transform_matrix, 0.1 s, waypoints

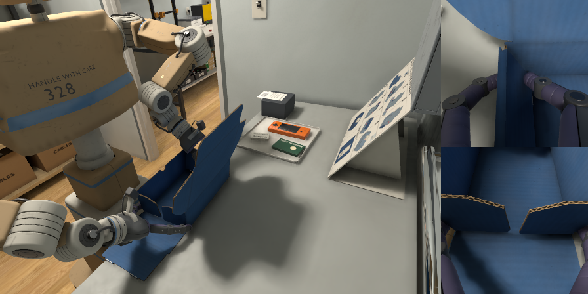R 427 -96 18, -3 82 -57, 100 4 0, 126, tips 0 -84 141, 0 83 141. L 468 124 44, 77 4 -64, 5 -100 0, 22, tips 0 19 144, 0 -20 145. Base. Camera 838 -388 525, -48 69 -54, 85 53 -8
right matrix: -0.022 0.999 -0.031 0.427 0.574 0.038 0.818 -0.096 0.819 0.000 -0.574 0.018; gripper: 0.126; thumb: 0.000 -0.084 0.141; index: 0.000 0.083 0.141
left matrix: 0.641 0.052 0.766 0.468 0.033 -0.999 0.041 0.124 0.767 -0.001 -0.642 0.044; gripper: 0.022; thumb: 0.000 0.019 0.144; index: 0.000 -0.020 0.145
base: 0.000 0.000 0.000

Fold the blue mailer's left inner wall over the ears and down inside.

right matrix: -0.022 0.999 -0.030 0.427 0.573 0.037 0.819 -0.096 0.819 0.001 -0.574 0.017; thumb: 0.000 -0.081 0.142; index: 0.000 0.080 0.142
left matrix: 0.645 0.049 0.762 0.468 0.035 -0.999 0.035 0.125 0.763 0.004 -0.646 0.044; gripper: 0.001; thumb: 0.000 0.010 0.142; index: 0.000 -0.006 0.141
